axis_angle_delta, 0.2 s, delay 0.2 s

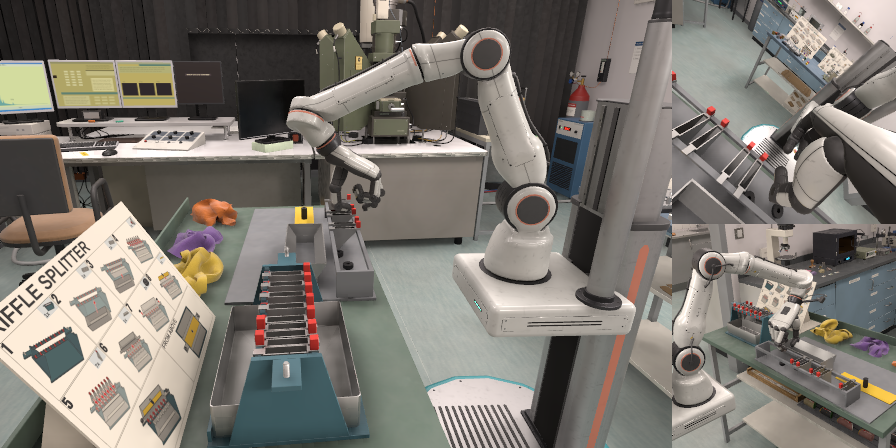R 451 -131 136, -1 1 -100, -98 -18 0, 14, tips 24 42 155, 24 92 157, 9 62 105, -14 57 94, -30 55 85. Base. Camera 555 970 509, -4 -94 -35, -100 4 1

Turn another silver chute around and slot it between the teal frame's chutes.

position: -0.8 -2.4 -2.9; rotation: 0.01 -0.01 -1.00 8.3; gripper: 1.4; thumb: 0.0 -0.1 0.0; index: 0.0 0.0 0.0; middle: 0.0 -0.1 0.0; ring: 0.0 0.0 0.0; little: 0.0 0.0 0.0
base: 0.0 0.0 0.0
